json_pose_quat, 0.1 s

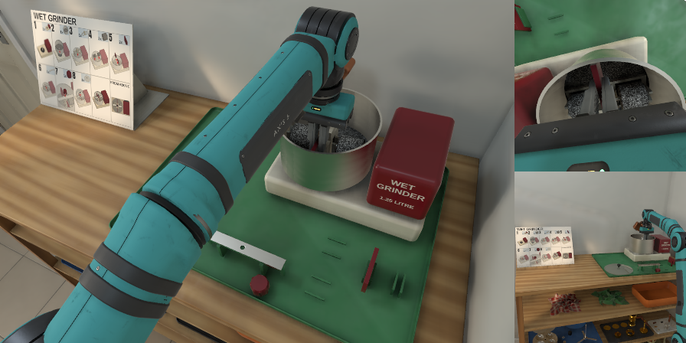R 800 118 168, -7 -2 -100, -26 96 0, 7. Base. Camera 383 -163 667, 43 50 -75, 67 -74 -10
{"arm": {"position": [0.800, 0.118, 0.168], "rotation": [0.034, 0.133, -0.990, 0.004], "gripper": 0.007}, "base": [0.000, 0.000, 0.000]}

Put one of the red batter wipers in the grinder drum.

{"arm": {"position": [0.800, 0.119, 0.162], "rotation": [0.032, 0.133, -0.991, 0.004], "gripper": 0.000}}
